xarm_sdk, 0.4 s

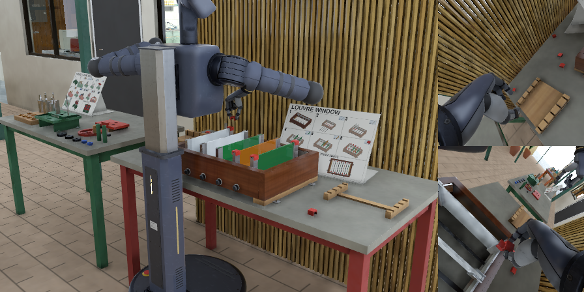R 327 19 216, 0 0 -100, -24 97 0, 8, tips 15 31 124, 15 62 125, 6 45 62, -10 42 56, -22 42 51. L 339 421 331, 0 0 -100, -95 30 0, 20, tips 15 -22 124, 15 -72 125, 6 -43 74, -10 -40 66, -21 -39 59. Base. Camera -1189 -1383 683, 68 67 -28, 70 -71 -1
right.set_servo_cartesian([326.7, 19.0, 216.2, -179.9, 0.0, -166.2])
right.set_gripper_position(67)
right.move_thumb(15.2, 30.7, 124.0)
right.move_index(15.4, 61.8, 125.1)
right.move_middle(6.5, 44.9, 62.4)
right.move_ring(-10.4, 42.2, 55.7)
right.move_little(-22.1, 42.1, 50.6)
left.set_servo_cartesian([338.8, 420.9, 330.8, -179.9, -0.1, -107.3])
left.set_gripper_position(180)
left.move_thumb(14.6, -22.2, 124.0)
left.move_index(15.1, -71.6, 125.2)
left.move_middle(6.5, -43.4, 74.3)
left.move_ring(-9.7, -39.9, 65.7)
left.move_little(-21.5, -38.7, 59.4)
base.move(0.0, 0.0, 0.0)

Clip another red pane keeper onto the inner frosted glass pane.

right.set_servo_cartesian([327.4, 17.5, 216.0, -180.0, 0.0, -166.3])
right.set_gripper_position(0)
right.move_thumb(19.2, 65.3, 108.3)
right.move_index(22.4, 29.0, 108.3)
right.move_middle(6.4, 44.9, 62.3)
right.move_ring(-10.6, 42.5, 55.6)
right.move_little(-21.6, 42.1, 50.4)
left.set_servo_cartesian([340.6, 418.7, 331.1, -180.0, 0.0, -107.3])
left.set_gripper_position(183)
left.move_thumb(14.7, -22.1, 124.0)
left.move_index(15.0, -70.7, 125.2)
left.move_middle(6.5, -43.5, 74.5)
left.move_ring(-9.7, -39.8, 65.7)
left.move_little(-21.3, -38.8, 59.5)
base.move(0.7, -0.1, -9.9)
